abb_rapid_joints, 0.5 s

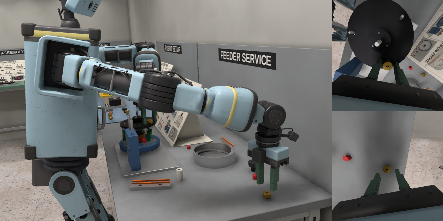R joints 84 51 -93 52 -88 73 -15, 522 -522 49, -1 0 -100, 27 -96 0, 41. L joints 99 8 -100 115 86 -81 32, 281 -30 144, 0 0 -100, 97 26 1, 35. Torso joints 515. Base. Camera 57 -1256 494, 23 94 -24, 97 -25 -6
T_ROB_R: MoveAbsJ [83.5,51.4,-93.4,51.9,-88.3,73.3,-15.2], vmax, fine, tool0;
T_ROB_R: g_MoveTo 41.2;
T_ROB_L: MoveAbsJ [98.6,7.7,-100.1,114.5,86.0,-80.9,31.9], vmax, fine, tool0;
T_ROB_L: g_MoveTo 34.8;
Set_torso [514.8];
Set_base [0.0,0.0,0.0];

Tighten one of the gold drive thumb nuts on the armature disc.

T_ROB_R: MoveAbsJ [83.1,51.0,-93.4,51.2,-88.1,73.3,-15.6], vmax, fine, tool0;
T_ROB_L: MoveAbsJ [96.2,8.0,-98.5,114.0,84.9,-82.9,95.1], vmax, fine, tool0;
Set_torso [516.1];
